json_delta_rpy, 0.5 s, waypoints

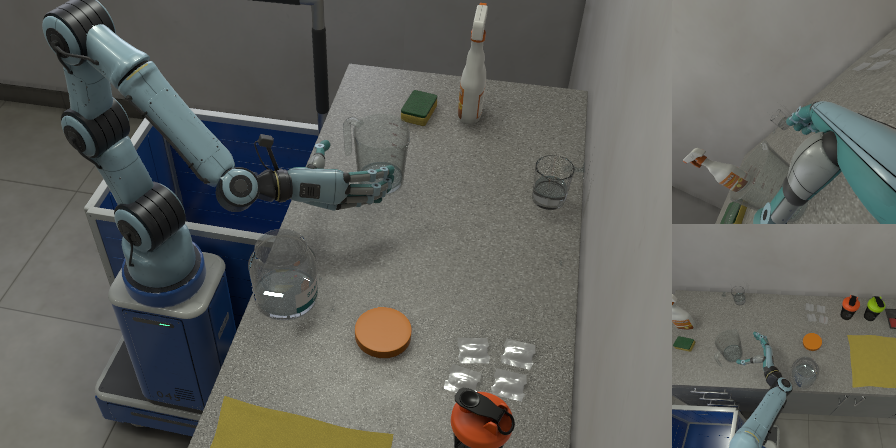R 196 478 1052, -91 36 -18, 37 93 0, 114, tips 18 -23 141, 25 134 142, 4 135 144, -15 135 139, -33 131 117. Camera 1440 775 2123, -69 -19 -70, -24 97 -3

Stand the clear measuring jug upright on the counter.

{"arm": {"position": {"x": 7.3, "y": -3.0, "z": 9.9}, "rotation": {"roll": 0.0, "pitch": 0.1, "yaw": 0.1}, "thumb": {"thumb_x": -0.4, "thumb_y": -0.7, "thumb_z": -0.1}, "index": {"index_x": 0.1, "index_y": 0.7, "index_z": 0.2}, "middle": {"middle_x": 0.1, "middle_y": 0.0, "middle_z": 0.0}, "ring": {"ring_x": 0.1, "ring_y": 0.1, "ring_z": -0.1}, "little": {"little_x": -0.5, "little_y": 2.0, "little_z": -1.6}}}
